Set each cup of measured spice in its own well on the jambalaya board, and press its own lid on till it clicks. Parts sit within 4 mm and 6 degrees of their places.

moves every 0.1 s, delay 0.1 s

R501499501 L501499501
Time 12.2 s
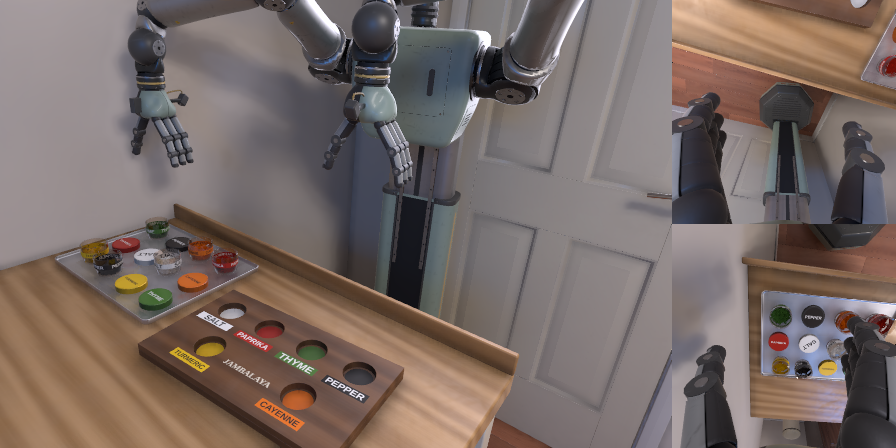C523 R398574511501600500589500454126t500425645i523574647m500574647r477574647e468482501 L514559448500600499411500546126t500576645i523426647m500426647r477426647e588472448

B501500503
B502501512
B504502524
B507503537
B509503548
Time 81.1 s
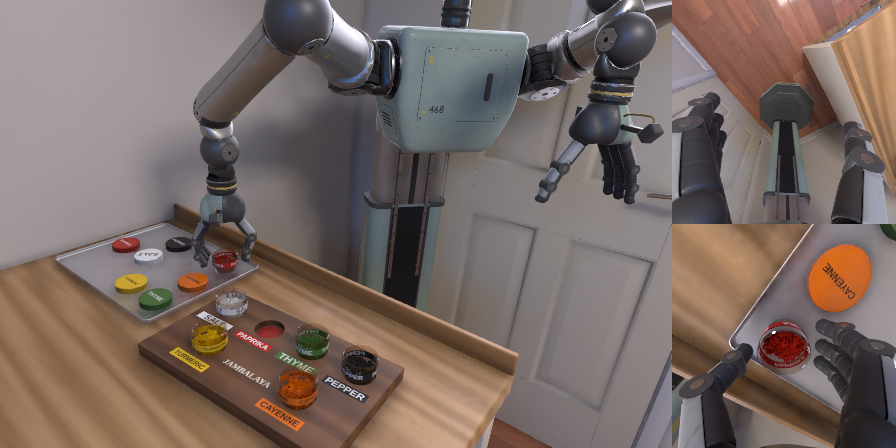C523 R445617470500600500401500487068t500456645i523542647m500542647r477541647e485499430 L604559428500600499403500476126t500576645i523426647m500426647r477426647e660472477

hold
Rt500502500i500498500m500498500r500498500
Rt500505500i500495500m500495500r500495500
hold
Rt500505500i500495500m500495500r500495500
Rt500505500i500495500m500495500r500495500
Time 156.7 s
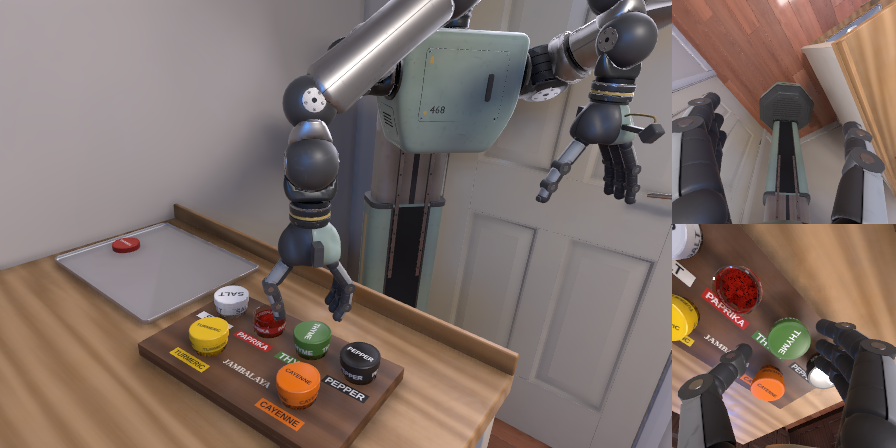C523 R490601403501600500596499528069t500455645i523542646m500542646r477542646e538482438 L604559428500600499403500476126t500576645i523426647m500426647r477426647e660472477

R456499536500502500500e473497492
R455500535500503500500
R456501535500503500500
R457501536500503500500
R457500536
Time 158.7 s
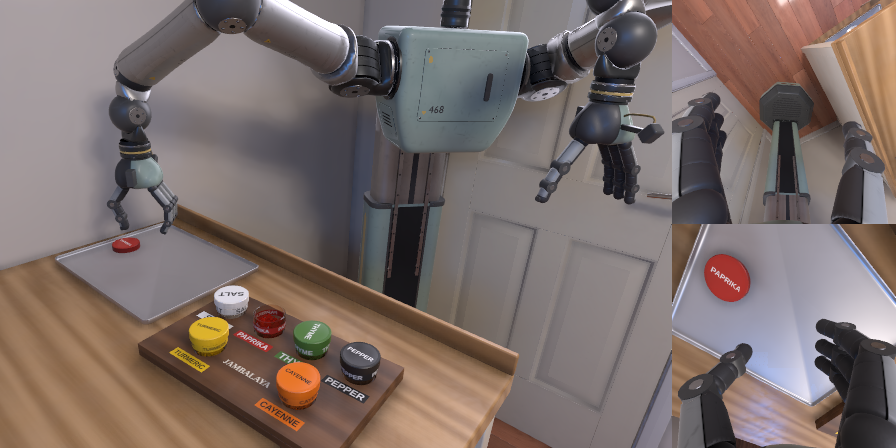C523 R397603479501600500599498510069t500455645i523542646m500542646r477542646e451495451 L604559428500600499403500476126t500576645i523426647m500426647r477426647e660472477

R468514527499503501500
R476515521499503501500
R483513515500502501500
R489508510500502500500
R495503506500502500500
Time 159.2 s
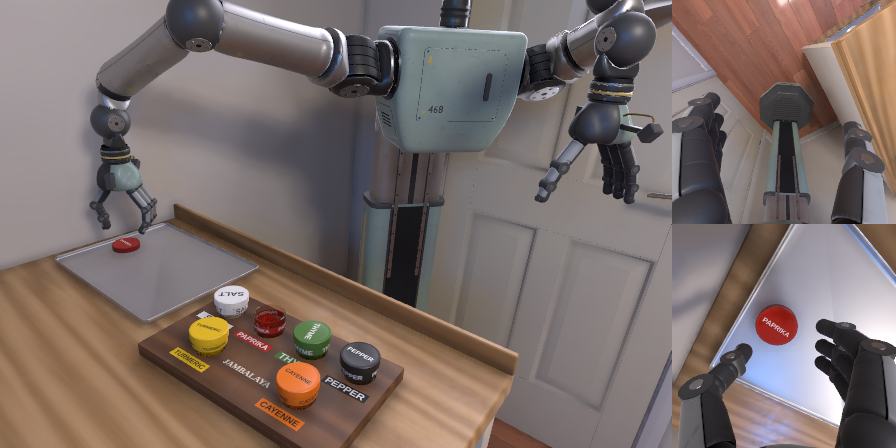C523 R382611491501600500600499506069t500455645i523542646m500542646r477542646e439502463 L604559428500600499403500476126t500576645i523426647m500426647r477426647e660472477

hold
hold
hold
R501506500
R501513500
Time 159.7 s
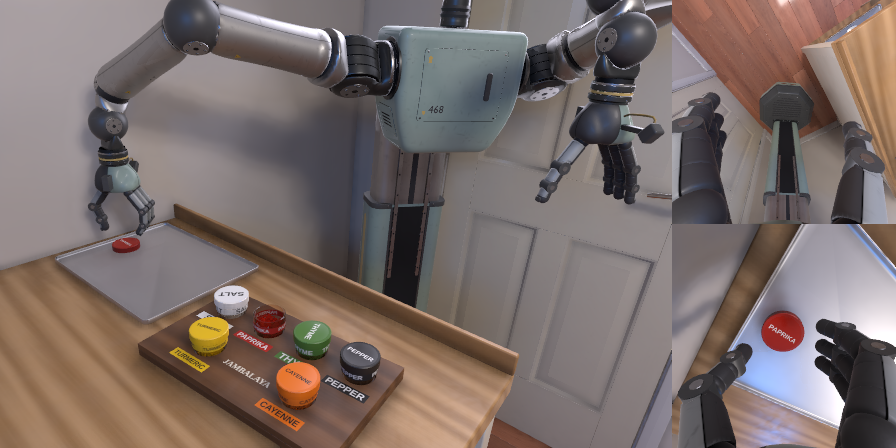C523 R381612491501600500600499504069t500455645i523542646m500542646r477542646e438503464 L604559428500600499403500476126t500576645i523426647m500426647r477426647e660472477

R500517500
R500518501
R501514501
R501508501
R501505500
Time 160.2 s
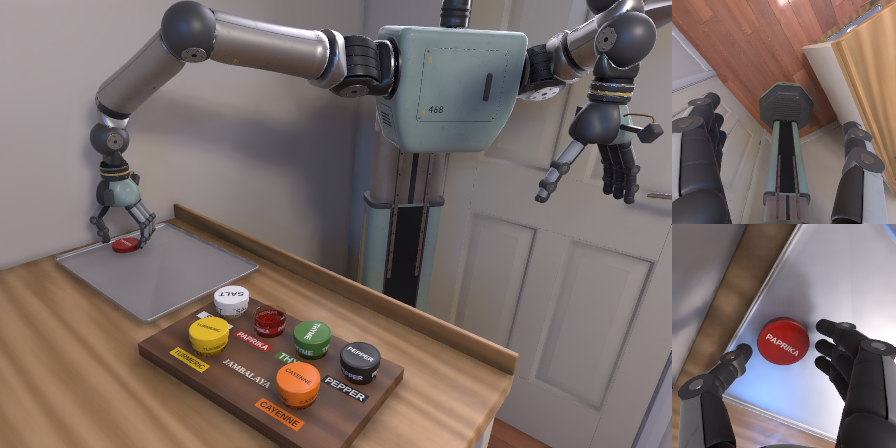C523 R381621491501600500600499504069t500455645i523542646m500542646r477542646e436506466 L604559428500600499403500476126t500576645i523426647m500426647r477426647e660472477

R501504500
R501502501
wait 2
Rt500504500i500496500m500496500r500496500
Rt500505500i500495500m500495500r500495500
hold
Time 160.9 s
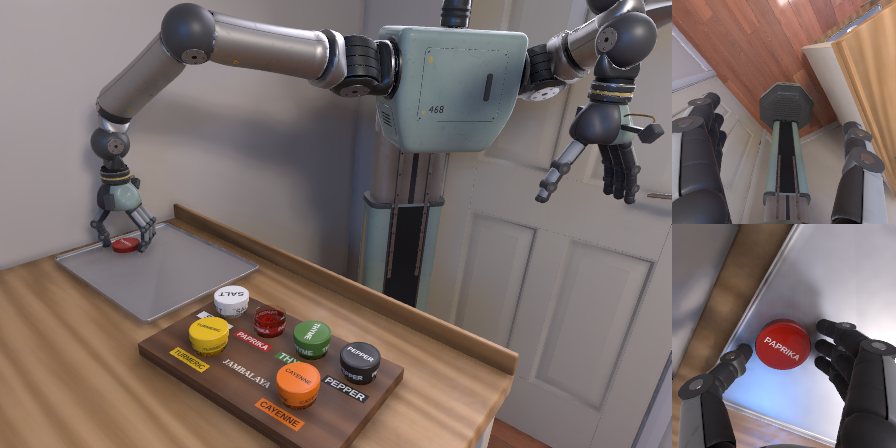C523 R381622491501600500600499504065t500457645i523541646m500540646r477540646e436507466 L604559428500600499403500476126t500576645i523426647m500426647r477426647e660472477

Rt500505500i500495500m500495500r500495500
Rt500505500i500495500m500495500r500495500
Rt500505500i500495500r500495500
Rt500505500i500495500m500495500r500495500
Rt500500501i500495500m500500501r500495500
Rt500499500i500495500r500495500
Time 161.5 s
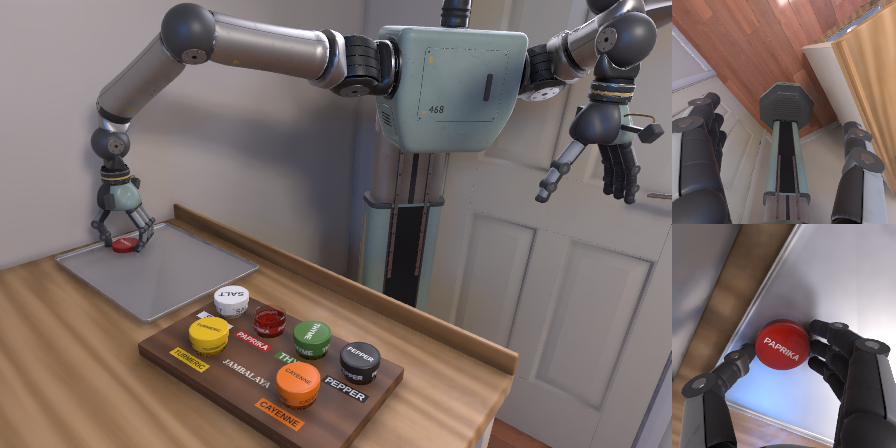C523 R381622491501600500600499504057t500460645i523533646m500535646r477533646e436507466 L604559428500600499403500476126t500576645i523426647m500426647r477426647e660472477

R501501501500500500500i500496500r500495500
Ri500496500r500495500
Ri500496500r500495500
Ri500496500r500496500
Ri500496500r500496500
Ri500496500r500496500
Rt500502500i500500501m500499500r500499500
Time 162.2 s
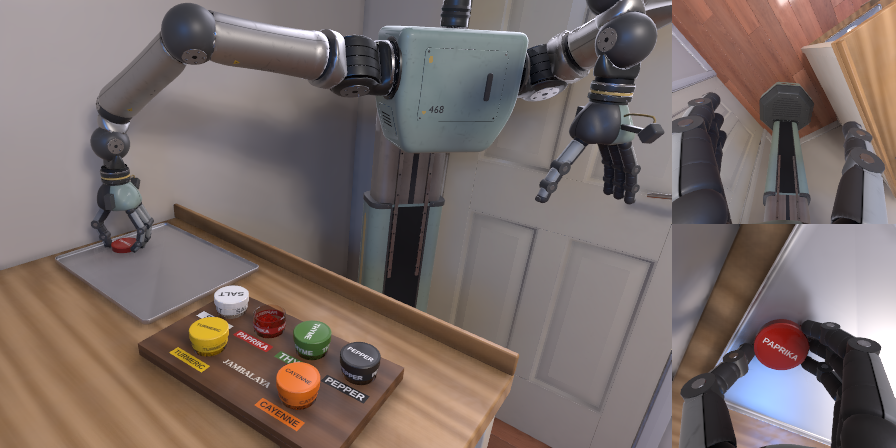C523 R381622491501600500600499504058t500458645i523526647m500535647r477525646e436507466 L604559428500600499403500476126t500576645i523426647m500426647r477426647e660472477

Rt500508499i500498499m500497499r500498499
Rt500514498i500496499m500494499r500496499
R501496501500502501500t500515498i500495499m500494499r500495499
R501487501500505501500t500514498i500493499m500493499r500493499
R502475500500507500500m500492499
R504464498499508500500t500513498i500492498r500492498
R511462491499508500500
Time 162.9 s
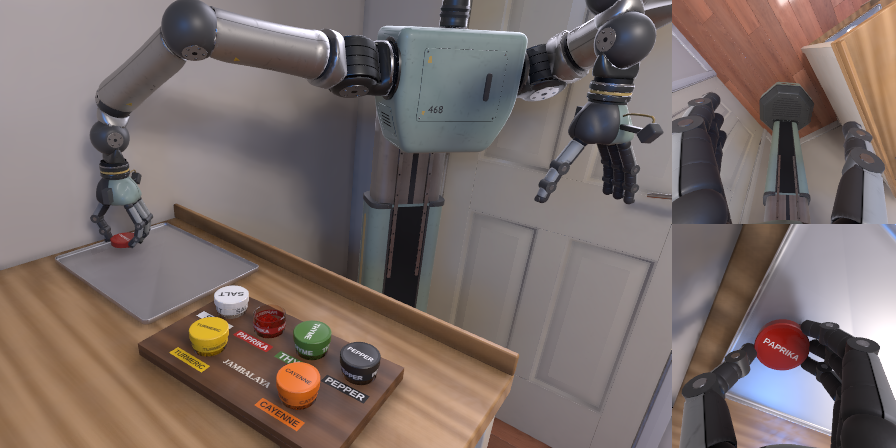C523 R381615490501600500600499496055t500461645i523526646m500534646r477525646e439502463 L604559428500600499403500476126t500576645i523426647m500426647r477426647e660472477

R522466481500509500500
R530476472500509500500
R535487466500508500500
R537495465500508499500
R537497465500508499500
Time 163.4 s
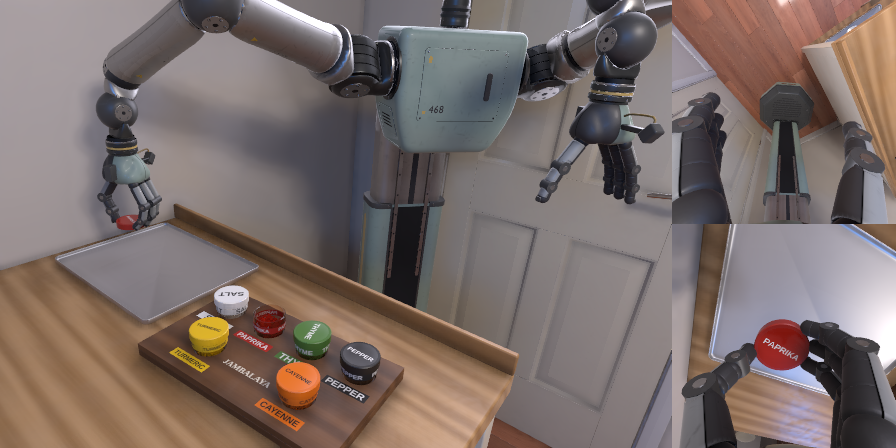C523 R395602476500600500598500481055t500461645i523526646m500534646r477525646e455490450 L604559428500600499403500476126t500576645i523426647m500426647r477426647e660472477

R538497464500508499500
R538497464500508500500
R538497465500508500500
R538497464500508500500
R538497464500508499500
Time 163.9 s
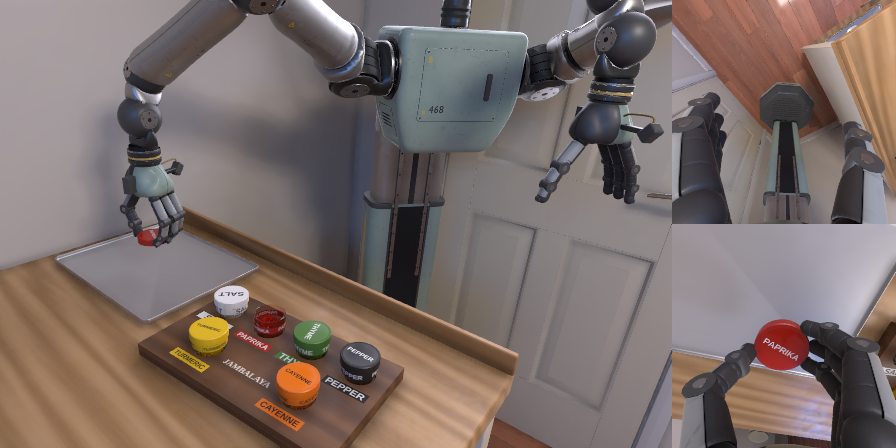C523 R417601454500600500593500464055t500461645i523526646m500534646r477525646e475483440 L604559428500600499403500476126t500576645i523426647m500426647r477426647e660472477

R538497464499508499500
R538497464499508500500
R537496464500508500500
R538496464500508499500
R538496464500508500500
